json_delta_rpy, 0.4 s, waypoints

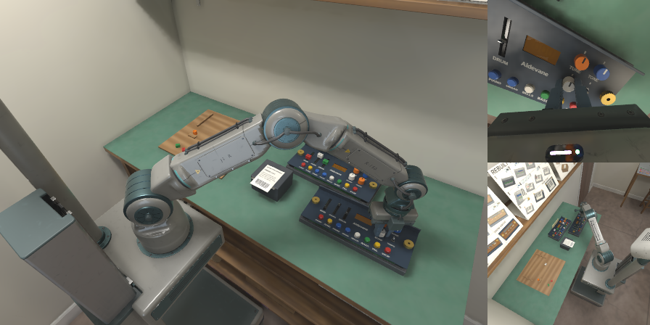R 455 -514 61, 0 1 -100, 53 -85 -1, 19. Base. Camera -138 -483 820, 56 46 -69, 59 -81 -6

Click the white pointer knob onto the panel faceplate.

{"arm": {"position": {"x": 0.0, "y": -0.1, "z": 0.8}, "rotation": {"roll": 0.1, "pitch": 0.0, "yaw": 0.6}, "grip": 0.31}, "base": {"forward": 0.1, "left": 0.0, "turn_left": 0.0}}
